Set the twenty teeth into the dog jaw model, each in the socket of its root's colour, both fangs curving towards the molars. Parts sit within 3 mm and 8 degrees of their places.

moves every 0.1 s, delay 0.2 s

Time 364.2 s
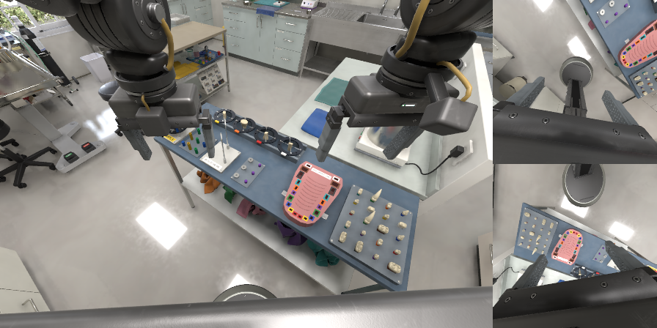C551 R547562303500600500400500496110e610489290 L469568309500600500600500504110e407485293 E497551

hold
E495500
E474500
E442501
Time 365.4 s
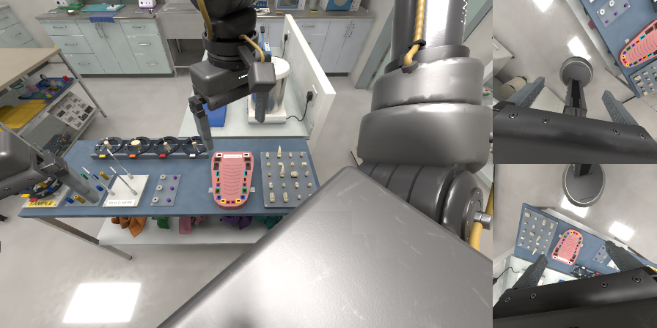C552 R488561316500600500427500432110e543489349 L425568270500600500573500568110e388485219 E457552

hold
hold
hold
hold
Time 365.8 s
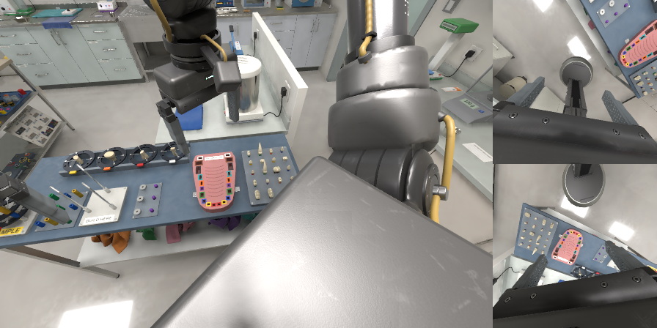C552 R484561316500600500431500428110e537489352 L423567266500600500569500572110e389485213 E453552

hold
R498501503499502501500
R495505508497507502500
R492510516494514504500
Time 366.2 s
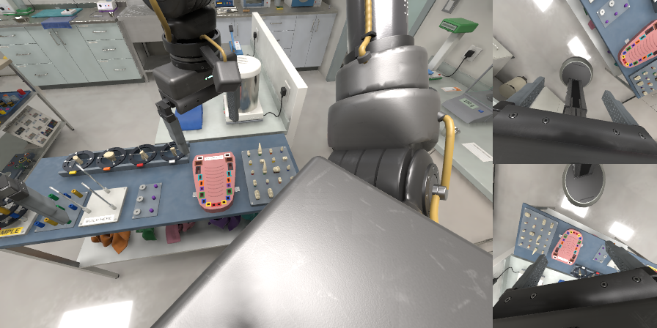C552 R483562316499600500430499428110e537489352 L423568266500600500569500572110e389485213 E453552

R489516527492521506500
R488522538490528508500e524534524
R490531549489535508500e530541525
R496540558489541507500
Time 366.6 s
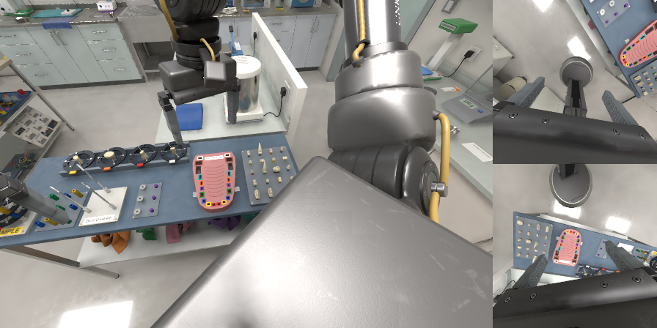C552 R479567326491599490414487450110e543499360 L423568266500600500569500572110e389485213 E453552

R506551565489546504500
R519563570490550502500
R535574572491553498500e551559510
R553581568493554495500e556556501
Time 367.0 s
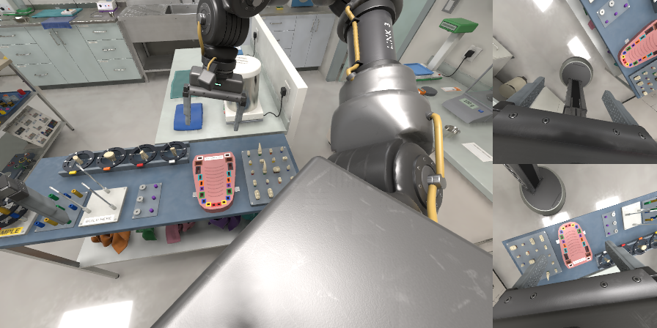C552 R481587351476596485403478512110e558521369 L423568266500600500569500572110e389485213 E453552

R570586559495553492500e556552493
R584585547497550489500e555545486
R591579533498546487500
R591568520499540486500
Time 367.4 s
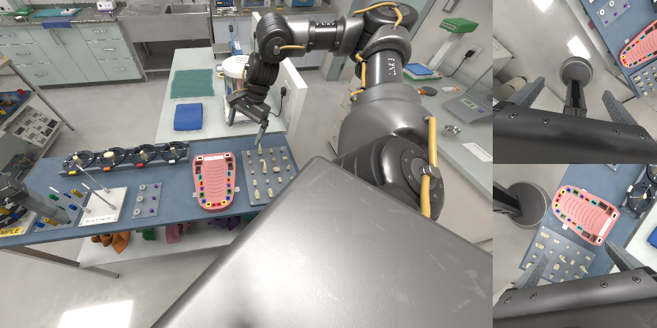C552 R507621375479598494435491575110e580542367 L423567266500600500569500572110e389485212 E453552

R586557509500533486500
R572543502501526488500
R553529498501518491500
R532517498501511494500
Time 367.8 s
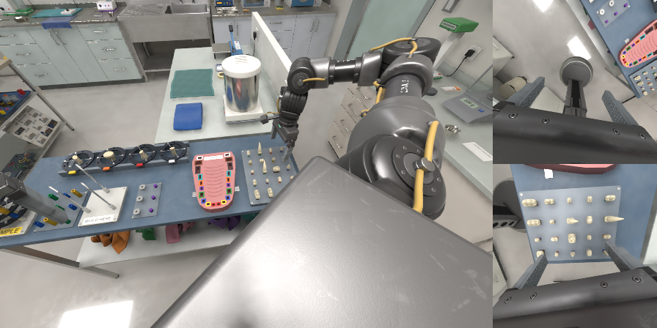C552 R540644380495600499476500597110e595552359 L423567266500600500569500572110e389485212 E453552

R513507499
R502501500
hold
hold
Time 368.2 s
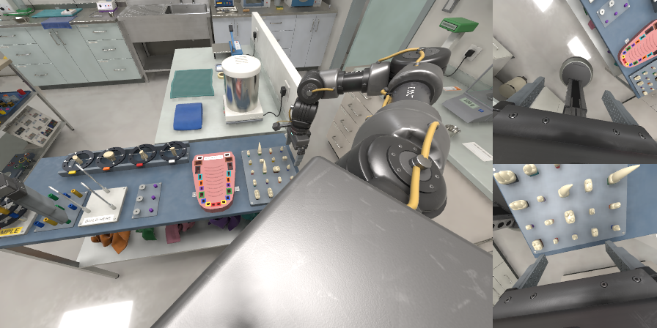C552 R549649379500600500486500599110e599554357 L423567266500600500569500572110e389485212 E453552

hold
R500505499500500500478
R500510499500500500460
R500516500500500500460
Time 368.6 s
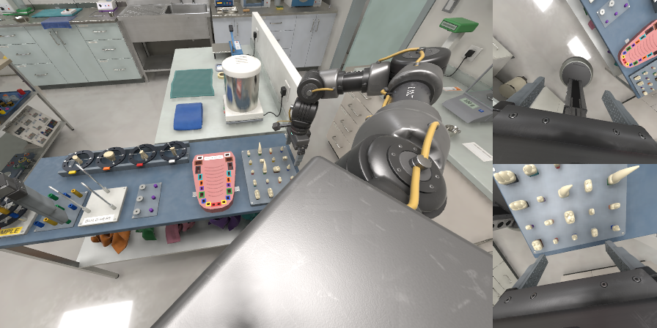C552 R549649379500600500486500599110e598554357 L423567266500600500569500572110e389485212 E453552

R499521500500500500460
R500530499500500500460
R499536499500500500461
R500537500e486511508 Le500499500
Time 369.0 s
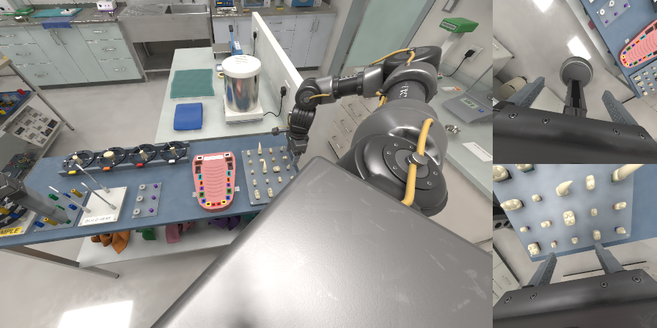C552 R549658379500600500486500599059e595555359 L423567266500600500569500572110e389485212 E453552

R500532500e487512507
R501525499
R500515500
R500508500
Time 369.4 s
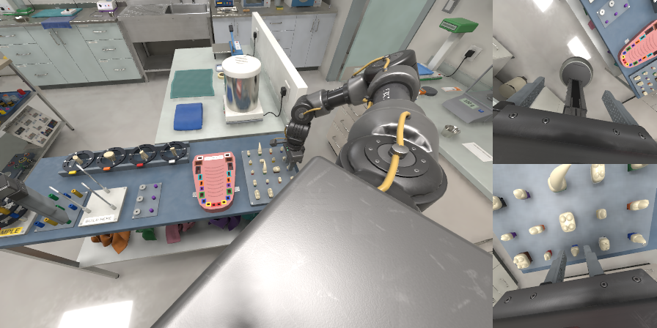C552 R549672379501600499486501599034e589559362 L423568266500600500569500572110e389485212 E453552

R500503500
hold
hold
R500500499500500500488
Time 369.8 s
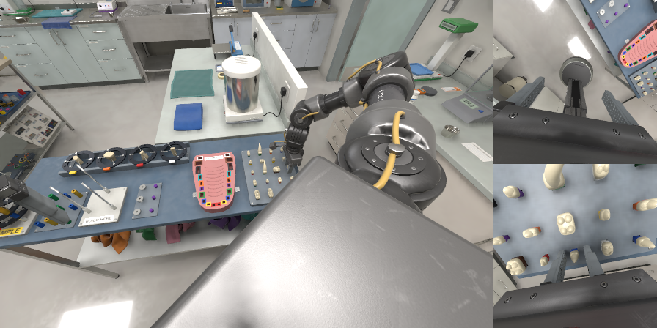C552 R549674379500600500486500599034e588560363 L423568266500600500569500572110e389485213 E453552

R500500499500500500466
hold
hold
hold
R500499499
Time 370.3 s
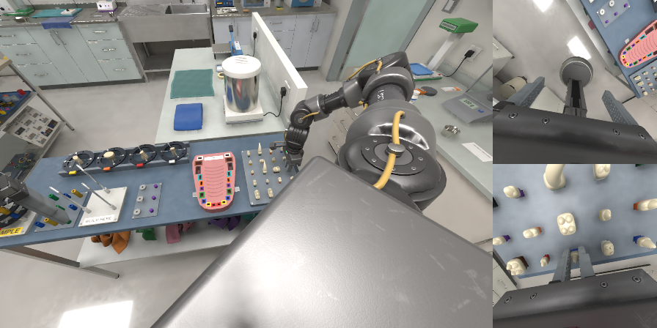C552 R549674379500600500486500599015e588560363 L423568266500600500569500572110e389485213 E453552

R500495499
R500490500
R500481500
R498473499
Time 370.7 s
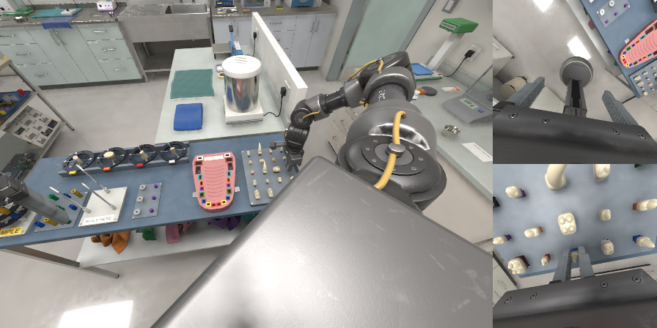C552 R549672379500600500486500599015e589560362 L423568266500600500569500572110e389485212 E453552

R491466495
R482465489
R469475482500500500500
R458487476
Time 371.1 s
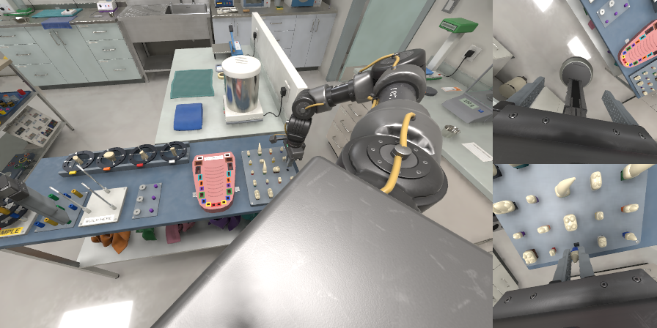C552 R545660377500600500486500599015e593557360 L423568266500600500569500572110e389485213 E453552

R451496472
R450500471
R450501471
R451500471
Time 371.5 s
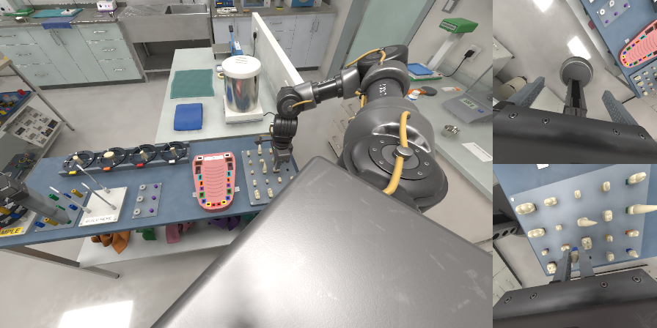C552 R527657367500600500486500599015e580557367 L423568266500600500569500572110e389485212 E453552

R451499471e442503516
R451499471e439502513
R451500472e438502509
R452500471
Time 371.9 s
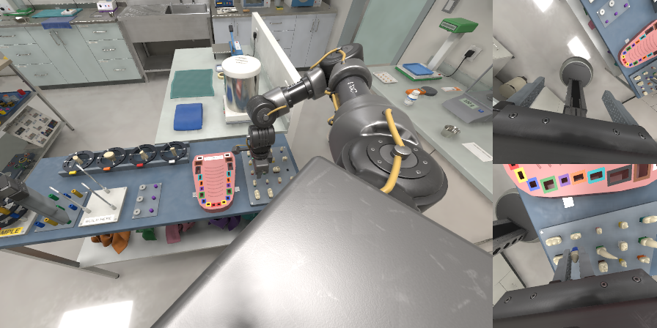C552 R507657355500600500486500599015e557559374 L423567266500600500569500572110e389485213 E453552

R455500473
R459500475
R465503479
R472506483
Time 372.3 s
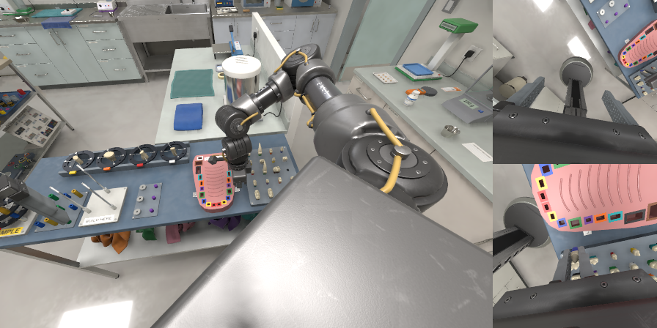C552 R489657345500600500486500599015e534561375 L423568266500600500569500572110e389485213 E453552

R483512490
R492516496
R499515500
R501510500
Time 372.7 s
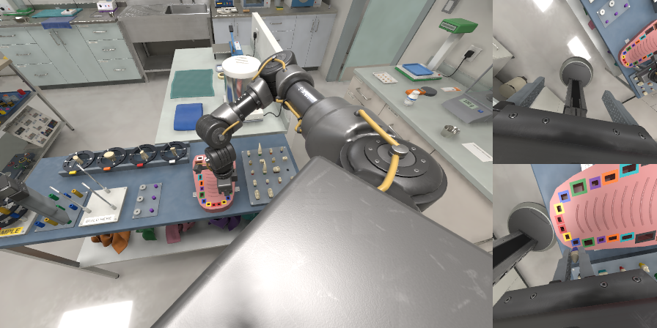C552 R481661340500600500486500599015e524565374 L423568266500600500569500572110e389485213 E453552

R501505500
hold
hold
hold
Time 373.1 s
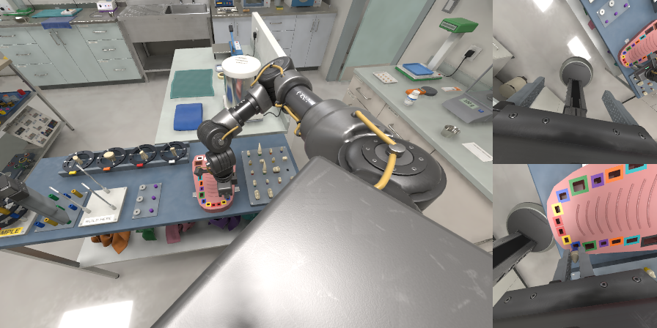C552 R481664340500600500486500599015e523567373 L423568266500600500569500572110e389485212 E453552

hold
R500504501
R499508501
R499513501
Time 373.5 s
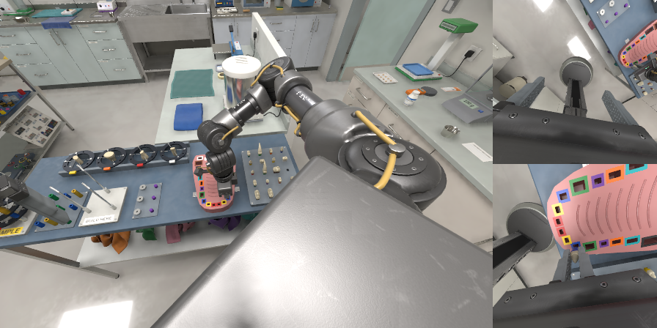C552 R481665340500600500486500599015e524567373 L423568266500600500569500572110e389485213 E453552

R499515500
R500514500
R500512500
hold
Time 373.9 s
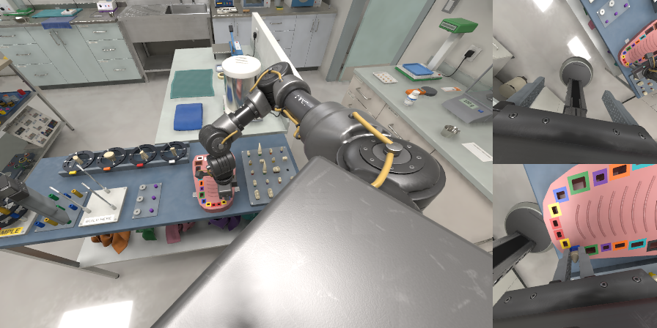C552 R481670340500600500486500599015e523571372 L423568266500600500569500572110e389485213 E453552

hold
hold
R500500500500500500511
hold
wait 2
